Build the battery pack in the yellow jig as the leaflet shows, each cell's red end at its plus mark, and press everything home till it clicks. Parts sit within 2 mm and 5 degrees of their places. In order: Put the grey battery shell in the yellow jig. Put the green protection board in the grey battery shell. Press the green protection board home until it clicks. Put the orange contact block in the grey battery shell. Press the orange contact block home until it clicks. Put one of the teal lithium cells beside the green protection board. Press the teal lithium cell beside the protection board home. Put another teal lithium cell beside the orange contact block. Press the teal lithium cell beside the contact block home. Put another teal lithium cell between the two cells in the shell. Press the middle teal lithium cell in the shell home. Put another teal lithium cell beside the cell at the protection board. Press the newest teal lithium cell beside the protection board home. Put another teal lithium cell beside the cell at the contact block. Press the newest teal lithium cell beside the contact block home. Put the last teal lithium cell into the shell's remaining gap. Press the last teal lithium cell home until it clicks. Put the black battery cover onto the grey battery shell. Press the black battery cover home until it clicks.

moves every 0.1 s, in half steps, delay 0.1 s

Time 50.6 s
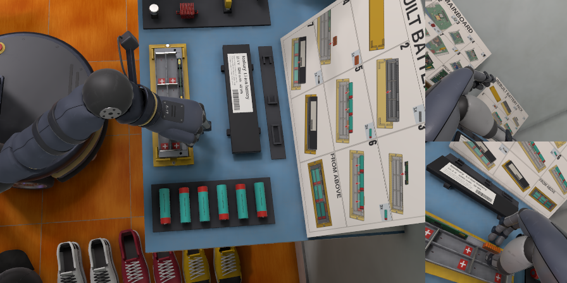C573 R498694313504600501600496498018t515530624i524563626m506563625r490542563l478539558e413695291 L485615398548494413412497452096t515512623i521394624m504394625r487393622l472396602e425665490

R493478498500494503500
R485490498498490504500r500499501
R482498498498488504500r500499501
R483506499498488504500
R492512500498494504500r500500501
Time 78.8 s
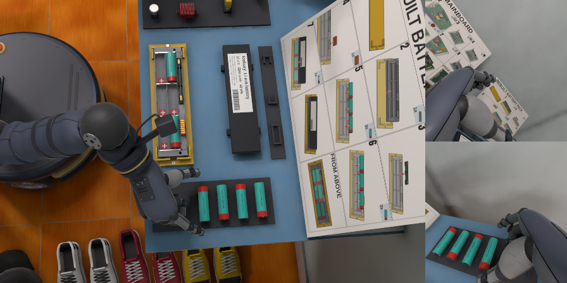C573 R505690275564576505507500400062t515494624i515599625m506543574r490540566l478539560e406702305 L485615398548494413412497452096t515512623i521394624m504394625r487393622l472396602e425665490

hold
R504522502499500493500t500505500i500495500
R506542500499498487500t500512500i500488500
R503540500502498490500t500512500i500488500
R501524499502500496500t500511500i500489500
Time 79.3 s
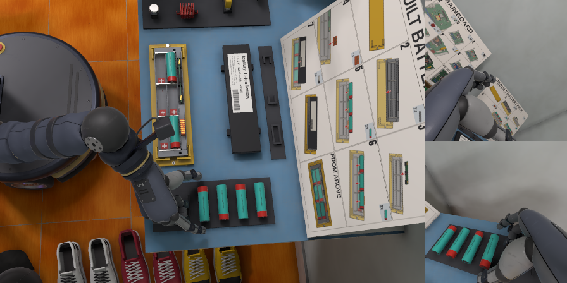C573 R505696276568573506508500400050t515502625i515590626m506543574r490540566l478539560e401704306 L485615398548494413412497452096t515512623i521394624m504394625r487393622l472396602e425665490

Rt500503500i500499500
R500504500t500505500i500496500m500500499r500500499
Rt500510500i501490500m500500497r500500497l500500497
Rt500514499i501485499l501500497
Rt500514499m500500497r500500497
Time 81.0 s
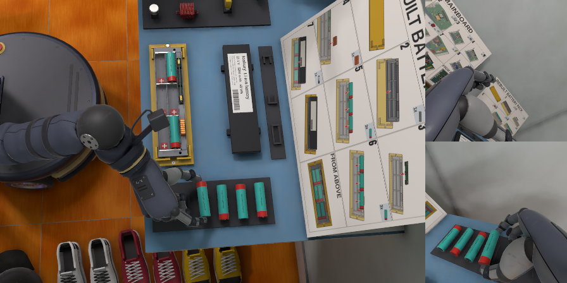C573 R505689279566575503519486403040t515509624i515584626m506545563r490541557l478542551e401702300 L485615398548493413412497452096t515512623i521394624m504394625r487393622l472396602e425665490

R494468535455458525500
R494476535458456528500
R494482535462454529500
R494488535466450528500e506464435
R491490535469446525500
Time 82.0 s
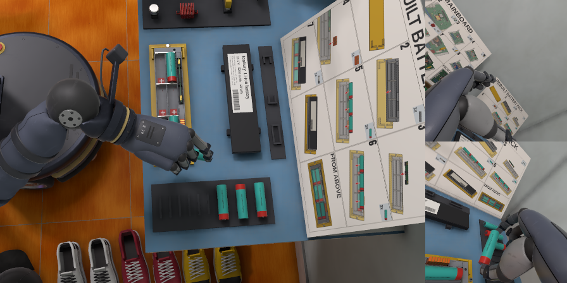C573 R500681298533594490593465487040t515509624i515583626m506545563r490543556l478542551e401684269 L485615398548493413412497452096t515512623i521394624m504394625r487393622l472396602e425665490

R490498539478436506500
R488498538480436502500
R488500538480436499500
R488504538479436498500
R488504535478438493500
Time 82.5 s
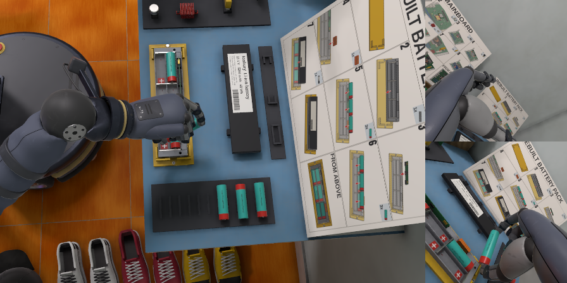C573 R497681309536593489583473550040t515509624i515583626m506545563r490543556l478542551e399671257 L485615398548493413412497452096t515512623i521394624m504394625r487393622l472396602e425665490

R488504535477438486500
R487506533475440482500
R487508531475442479500
R487512531476444473500
R487516531476446471500
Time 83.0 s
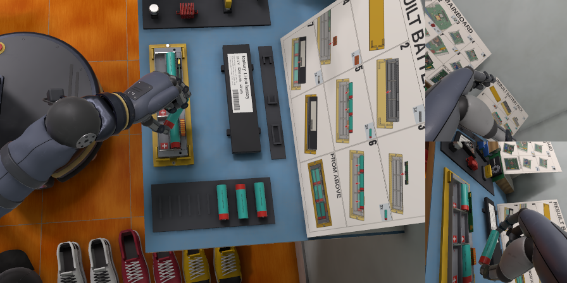C573 R494682318555583493537483591040t515509624i515583626m506545563r490543556l478542551e398663252 L485615398548493413412497452096t515512623i521394624m504394625r487393622l472396602e425665490

R487520531476448468500
R489524529477454469500
R489532526484466477500
R490534525489478485500
R495520515493490493500
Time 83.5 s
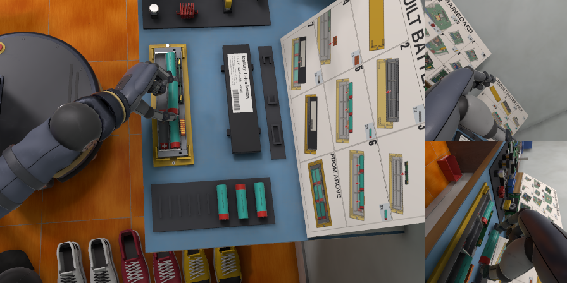C573 R491689326575566505495499600040t515509624i515583626m506545563r490543556l478542551e397663252 L485615398548494413412497452096t515512623i521394624m504394625r487393622l472396602e425665490

hold
hold
hold
R500506500501498499500
R503512500
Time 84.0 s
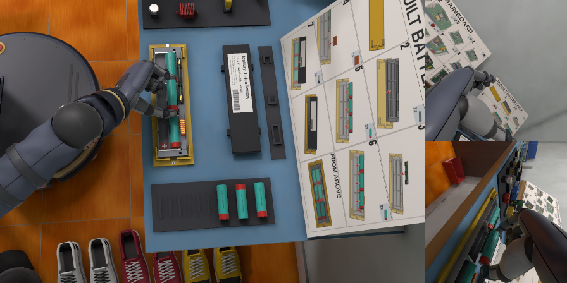C573 R491691328577564506492500600040t515509624i515584626m506545563r490543556l478542551e397664252 L485615398548493413412497452096t515512623i521394624m504394625r487393622l472396602e425665490

R503512500
R500508500
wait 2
R500502500
hold
Rt501511499i501489499
R500500500t501504500i501496500
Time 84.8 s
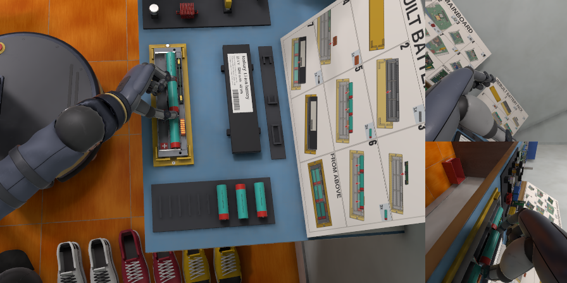C573 R491693328577564506492500600040t514509624i514584626m506545563r490543556l478542551e396665253 L485615398548493413412497452096t515512623i521394624m504394625r487393622l472396602e425665490

R500496500500500503500t500499500i500501500
R500488500500500508500t500498500i500502500
R503482500499500517500t500497500i500503500
R506484503499500525500t500497500i500503500
R506488503497500530500t500498500i500503500m500500502r500499501l500499501
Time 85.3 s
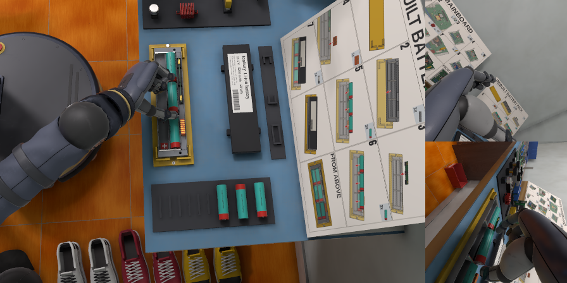C573 R491690328568573506492500600045t515505624i515587625m506545563r490543556l478542551e401664254 L485615398548494413412497452096t515512623i521394624m504394625r487393622l472396602e425665490

R504492502498500518500m500499506r500499502
Rm500498507r500498506l500499504
Rm500499507r500499504l501497505
Rm500500505r501498504l501499506
R500500500500500503500t500504500i500497500m500501504r500499506l501499505
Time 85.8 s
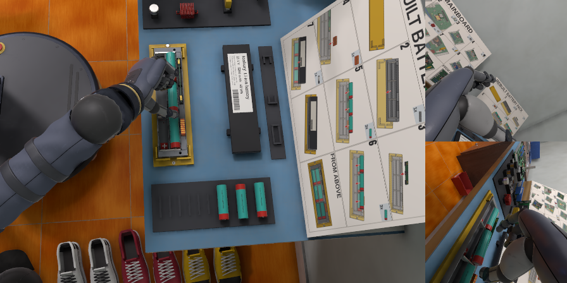C573 R492690328562578505492500600046t515505624i514589625m506543572r490541561l478539556e405664255 L485615398548493413412497452096t515512623i521394624m504394625r487393622l472396602e425665490

R501498499499500511500t500512500i500489500
R503496500498500518500i500489500
R501498501498500513500t500511500i500489500
R500500500t501502500i501496500r500501500
Rt501513498i502486498m500500498r500501498l500500499
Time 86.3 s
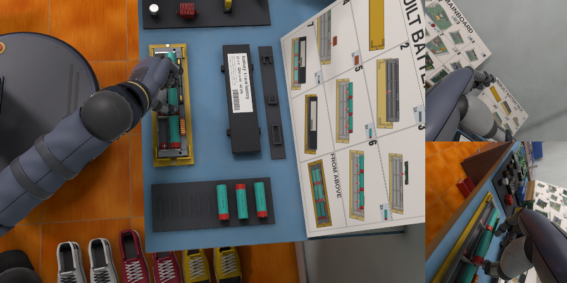C573 R492690328554584504492500600028t515517624i515576626m506544574r490540566l479539559e409664256 L485615398548494413412497452096t515512623i521394624m504394625r487393622l472396602e425665490

R500502500t501502499i501494499m500499500r500500499l501500500
R500504500t500504499i500493499m500500499r500500499l500500499
R500508500t500497501i499505501m500500501r500500501l500500501
R500514500
R500520500
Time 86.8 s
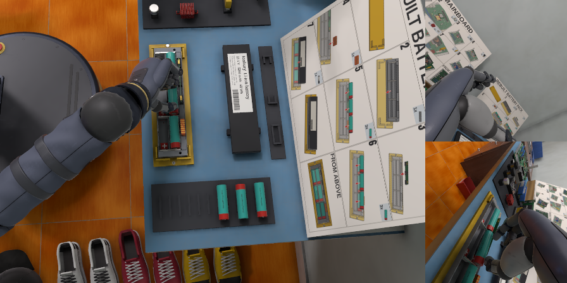C573 R492691328555584504492500600020t513522624i515571625m506544574r490540566l478539559e408665257 L485615398548493413412497452096t515512623i521394624m504394625r487393622l472396602e425665490

R499526499t502497501
R497530500t503497501i500502500
R494524500t504497501i501503500
R493516498498500504500t505497501i501503501
R493506498
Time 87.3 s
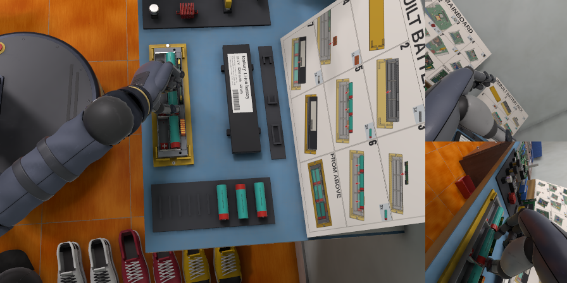C573 R493693328556583505493499600022t512521624i514572625m506544574r490540566l478539560e408666257 L485615398548493413412497452096t515512623i521394624m504394625r487393622l472396602e425665490

R493494501t506497501i502503501
R493482501
R494476500t506498500
R499482499t502500500
R500492500t498501499i499499500
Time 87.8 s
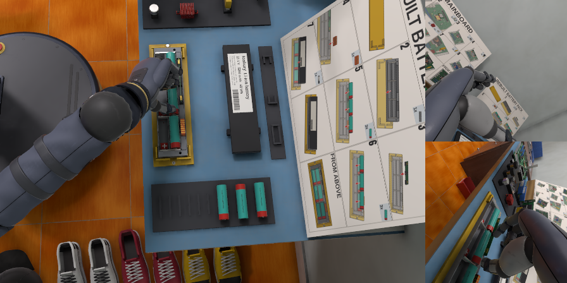C573 R492689328554584504492500600026t518518625i516575626m506544574r490540566l478539560e409664256 L485615398548493413412497452096t515512623i521394624m504394625r487393622l472396602e425665490

Rt497502499
hold
R502498496t499496500i500504500
R514492468500500494500t499487500i500512500
R530488435501500489500t499479500i500520500
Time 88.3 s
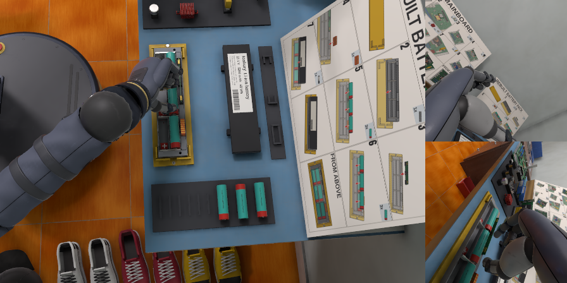C573 R493688325556583504492500600030t515516624i515579626m506544574r490540566l478539560e408663255 L485615398548493413412497452096t515512623i521394624m504394625r487393622l472396602e425665490

R543488404501500486500t500479500i500521500
R549492385501500483500
R554494378502500482500t500493500
R555498379502500482500
R551502389501500483500
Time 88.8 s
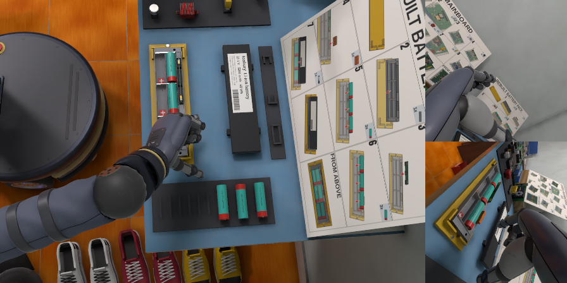C573 R507686295568573506492499600062t515494625i515600626m506544574r490540566l478539560e403660252 L485615398548494413412497452096t515512623i521394624m504394625r487393622l472396602e425665490

R543510401499500484500
R533514427499502490500
R521516454499502496500
R511510479
R503504494499500499500
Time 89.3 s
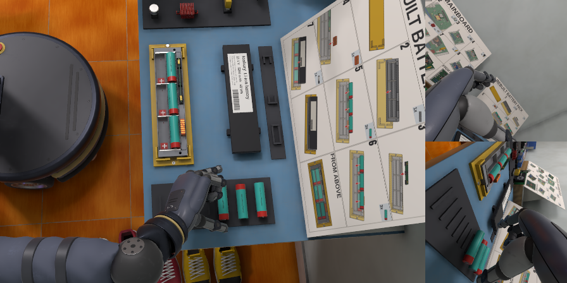C573 R515689277574568506492500600062t515494625i515600626m506544574r490540566l478539560e407663255 L485615398548494413412497452096t515512623i521394624m504394625r487393622l472396602e425665490

hold
hold
R504522502500500494500t500503500i500499500
R510542502501500489500t500511500i500491500
R507540502501500489500
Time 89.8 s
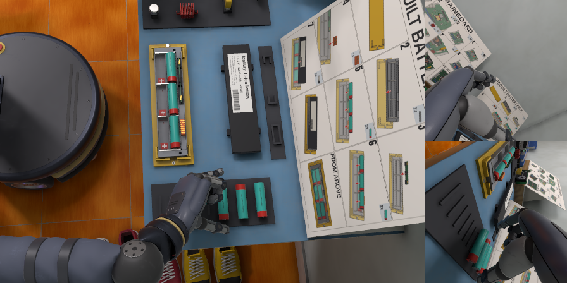C573 R516693277577564506492500600057t515498625i515596627m506544574r490540566l478539560e406666256 L485615398548493413412497452096t515512623i521394624m504394625r487393622l472396602e425665490

R504524502t500509500i500494499
Rt500509500i500493499
Rt500509500i500490500
R499500501t500499500i500501500
Rt500503500i500497500m500500499r500500499l501500499
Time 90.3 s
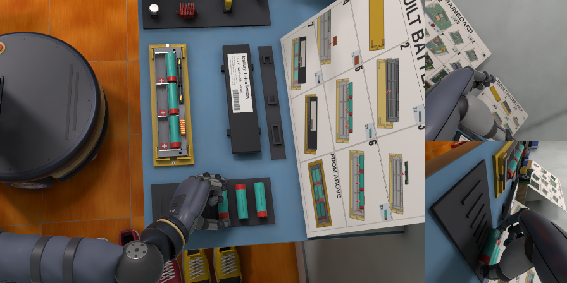C573 R517696277578562506492500600041t515509625i515586626m506544574r490540566l478539560e406668257 L485615398548494413412497452096t515512623i521394624m504394625r487393622l472396602e425665490

Rt501509499i501491500m500500497r500500497l501500497
R500500500t501514499i501486500
Rt501512499m500500497r500500497l501500497
Rt501514499i501485499m500500497r500500497l501501497
Rm500500497
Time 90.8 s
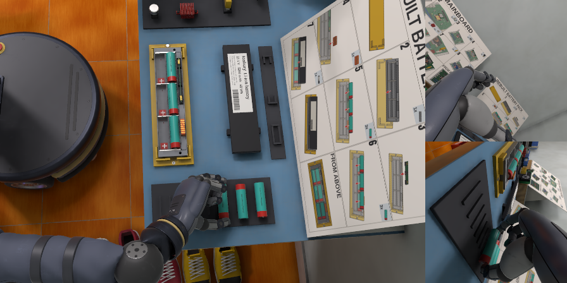C573 R517696277578562506492500600039t515510625i515585626m506544570r490540562l479539556e406668257 L485615398548493413412497452096t515512623i521394624m504394625r487393622l472396602e425665490

Rm500500497r500500497l500500498
R500498500m500500497r500500497l500500498
R500490500
R497480503m500500497r500501497l500501498
R489466521
R478454544
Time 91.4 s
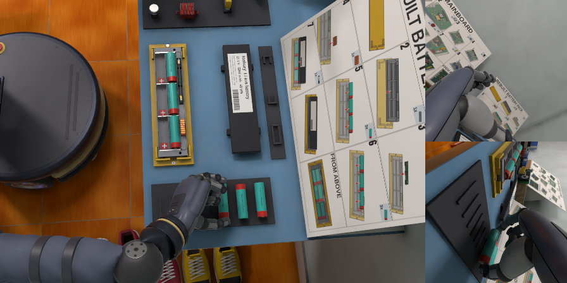C573 R516693278578562506492500600039t515510625i516584626m506544565r490541558l479540552e405666256 L485615398548494413412497452096t515512623i521394624m504394625r487393622l472396602e425665490

R464460573t500515499m500501498r500501499l500501499
R453472600500500503500e468482480
R448484609e473482482
R447492611r499502499
R447498611501500501500
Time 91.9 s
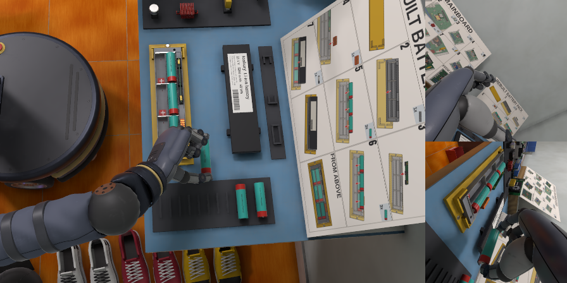C573 R505686302577563505492501600040t515510625i516584626m506545563r490542556l478541551e397662251 L485615398548493413412497452096t515512623i521394624m504394625r487393622l472396602e425665490

R447500611
R445504609
R447506608501500501500
R451510598
R461514585
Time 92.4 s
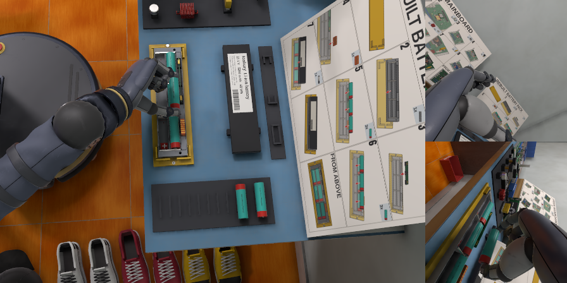C573 R490687333577564505493500600040t515510625i516584626m506545563r490543556l478541551e399669256 L485615398548493413412497452096t515512623i521394624m504394625r487393622l472396602e425665490

R472516561
R481516539
R489512518
hold
hold
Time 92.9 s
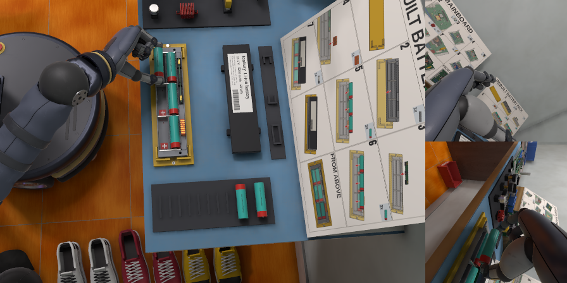C573 R485690345577564505493500600040t515510625i516584626m506545563r490543556l478541551e400676261 L485615398548493413412497452096t515512623i521394624m504394625r487393622l472396602e425665490

hold
R503502500501498501500
R506504500
R506506500
R503510500
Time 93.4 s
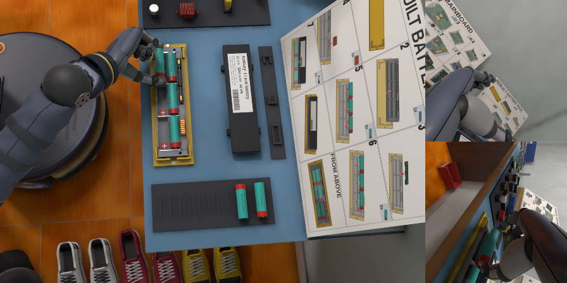C573 R485691345576564506492500600040t515510625i516584626m506545563r490543556l478541551e401676261 L485615398548494413412497452096t515512623i521394624m504394625r487393622l472396602e425665490

R500512500
R500510500
R500510500
R500510500e494508505
R499506501
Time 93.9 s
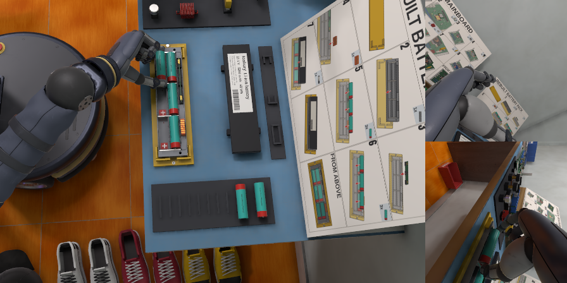C573 R486694345576564506492499600040t514510625i515584626m506545563r490543556l478541551e400677262 L485615398548493413412497452096t515512623i521394624m504394625r487393622l472396602e425665490

hold
R500504500
hold
Rt502511499i500490499
R500500500499500501500t501504500i500497500
